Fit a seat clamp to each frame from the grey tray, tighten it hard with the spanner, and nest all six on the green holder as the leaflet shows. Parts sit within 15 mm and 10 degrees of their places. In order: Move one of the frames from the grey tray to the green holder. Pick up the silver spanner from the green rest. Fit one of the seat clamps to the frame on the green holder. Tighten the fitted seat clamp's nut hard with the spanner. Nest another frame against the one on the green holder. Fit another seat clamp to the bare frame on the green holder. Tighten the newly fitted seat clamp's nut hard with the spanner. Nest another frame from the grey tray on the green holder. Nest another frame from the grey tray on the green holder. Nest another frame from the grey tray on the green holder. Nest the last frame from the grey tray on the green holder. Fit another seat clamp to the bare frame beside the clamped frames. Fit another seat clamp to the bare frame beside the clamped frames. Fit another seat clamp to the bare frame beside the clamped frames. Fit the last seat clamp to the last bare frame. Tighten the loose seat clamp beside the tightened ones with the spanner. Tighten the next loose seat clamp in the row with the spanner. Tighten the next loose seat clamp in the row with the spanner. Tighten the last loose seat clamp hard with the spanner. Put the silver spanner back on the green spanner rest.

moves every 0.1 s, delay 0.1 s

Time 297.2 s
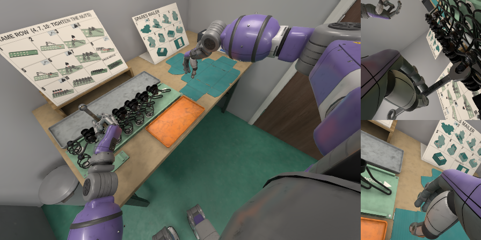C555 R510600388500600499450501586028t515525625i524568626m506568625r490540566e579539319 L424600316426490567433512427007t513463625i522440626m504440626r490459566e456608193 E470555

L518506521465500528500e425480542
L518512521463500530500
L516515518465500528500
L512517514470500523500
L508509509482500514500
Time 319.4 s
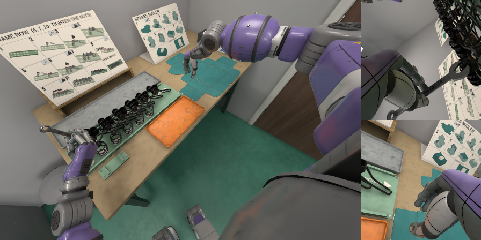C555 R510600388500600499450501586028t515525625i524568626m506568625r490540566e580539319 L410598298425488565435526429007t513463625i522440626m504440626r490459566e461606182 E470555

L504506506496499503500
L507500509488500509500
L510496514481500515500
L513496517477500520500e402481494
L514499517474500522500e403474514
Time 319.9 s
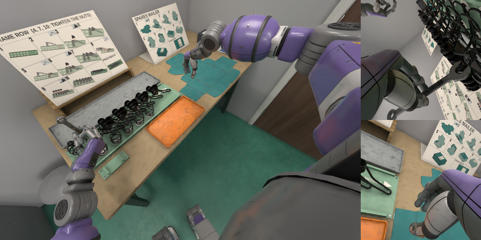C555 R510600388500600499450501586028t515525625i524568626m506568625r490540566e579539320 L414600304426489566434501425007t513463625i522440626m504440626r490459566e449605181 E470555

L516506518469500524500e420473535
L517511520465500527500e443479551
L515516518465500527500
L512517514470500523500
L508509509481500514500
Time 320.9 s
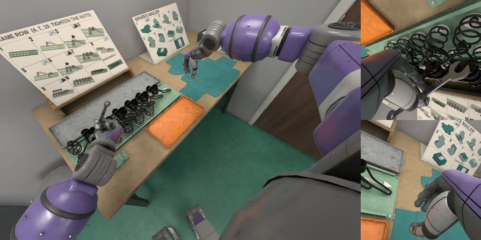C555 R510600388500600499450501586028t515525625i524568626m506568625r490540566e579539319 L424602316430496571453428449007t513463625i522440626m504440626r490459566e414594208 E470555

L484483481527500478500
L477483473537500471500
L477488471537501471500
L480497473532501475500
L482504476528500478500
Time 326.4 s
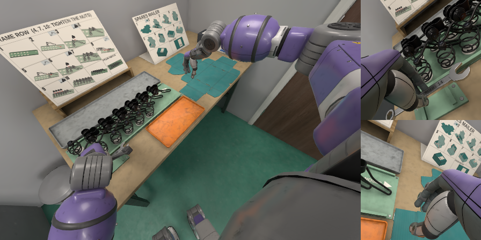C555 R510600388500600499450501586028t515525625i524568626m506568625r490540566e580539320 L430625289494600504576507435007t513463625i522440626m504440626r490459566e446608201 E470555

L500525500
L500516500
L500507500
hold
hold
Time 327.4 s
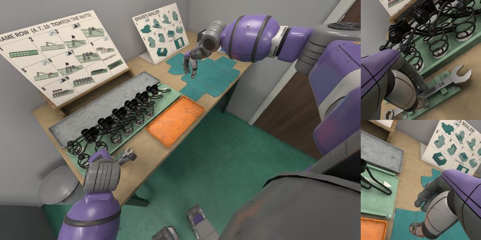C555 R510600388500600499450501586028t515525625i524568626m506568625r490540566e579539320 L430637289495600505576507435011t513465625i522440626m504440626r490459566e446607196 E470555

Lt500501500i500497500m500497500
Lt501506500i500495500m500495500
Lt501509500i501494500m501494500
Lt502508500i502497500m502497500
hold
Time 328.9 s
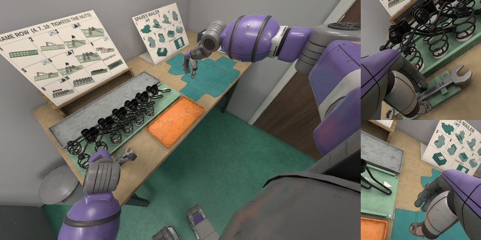C555 R510600388500600499450501586028t515525625i524568626m506568625r490540566e579539320 L430637288495600505576507435025t515473625i523433626m506433626r490459566e446607196 E470555

L513470489
L519469484
L522474482e508501496
L518481485
L511489490
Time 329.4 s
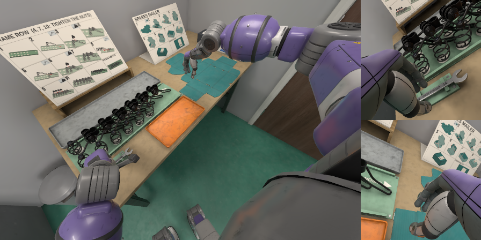C555 R510600388500600499450501586028t515525625i524568626m506568625r490540566e579539320 L437622282495600505576507435025t515473625i523433626m506433626r490459566e449608195 E470555

L505495496
hold
L500500500
hold
hold
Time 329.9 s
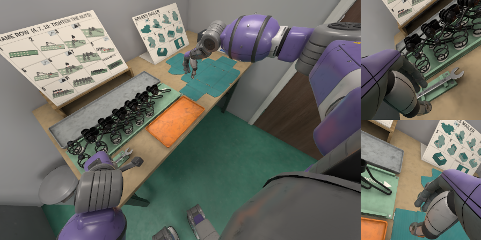C555 R510600388500600499450501586028t515525625i524568626m506568625r490540566e579539319 L440619280494600505576507435025t515473625i523433626m506433626r490459566e451608195 E470555

hold
hold
hold
hold
hold
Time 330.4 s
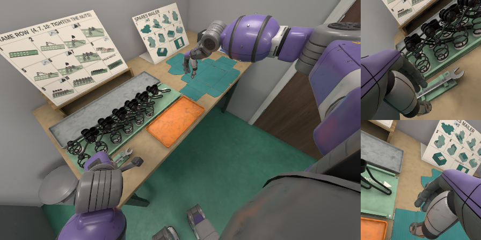C555 R510600388500600499450501586028t515525625i524568626m506568625r490540566e579539319 L440619280495600505576507435025t515473625i523433626m506433626r490459566e450608195 E470555

done
